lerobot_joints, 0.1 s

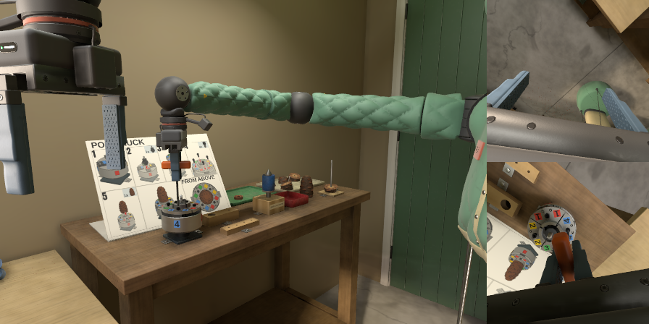R joints 94 16 -88 79 -87 94 44, 865 77 183, -1 0 -100, -33 94 0, 15. L joints -22 122 20 100 118 -80 19, 705 567 294, 0 0 -100, 0 -100 0, 110. Torso joints 628. Base. Camera 447 827 350, 30 -94 -16, -95 -30 -1
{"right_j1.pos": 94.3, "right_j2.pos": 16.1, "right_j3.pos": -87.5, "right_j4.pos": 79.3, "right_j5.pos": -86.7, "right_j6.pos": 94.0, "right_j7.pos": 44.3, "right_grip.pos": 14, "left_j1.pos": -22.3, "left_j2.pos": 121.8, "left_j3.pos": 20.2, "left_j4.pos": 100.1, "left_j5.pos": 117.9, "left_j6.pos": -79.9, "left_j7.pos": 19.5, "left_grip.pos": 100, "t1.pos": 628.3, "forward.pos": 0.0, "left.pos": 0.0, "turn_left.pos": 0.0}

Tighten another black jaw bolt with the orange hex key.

{"right_j1.pos": 94.0, "right_j2.pos": 16.1, "right_j3.pos": -87.0, "right_j4.pos": 79.6, "right_j5.pos": -87.3, "right_j6.pos": 94.2, "right_j7.pos": 16.0, "right_grip.pos": 0, "left_j1.pos": -22.3, "left_j2.pos": 121.8, "left_j3.pos": 20.2, "left_j4.pos": 100.1, "left_j5.pos": 117.9, "left_j6.pos": -79.9, "left_j7.pos": 19.5, "left_grip.pos": 100, "t1.pos": 628.3, "forward.pos": 0.0, "left.pos": 0.0, "turn_left.pos": 0.0}
